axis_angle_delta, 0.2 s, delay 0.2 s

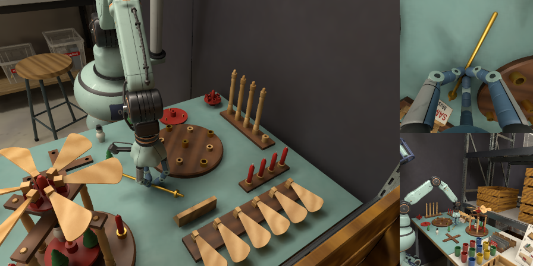R 495 -101 826, 0 -1 -100, -48 88 -1, 8, tips 0 -12 147, 8 2 145, -14 8 147. Base. Camera 1016 -296 1432, -65 44 -62, 54 84 4

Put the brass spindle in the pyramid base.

position: 0.0 0.0 1.7; rotation: 0.00 0.00 -1.00 1.5; gripper: 0.7; thumb: 0.0 0.0 0.0; index: 0.0 0.0 0.0; middle: 0.0 0.0 0.0
base: 0.0 0.0 0.0
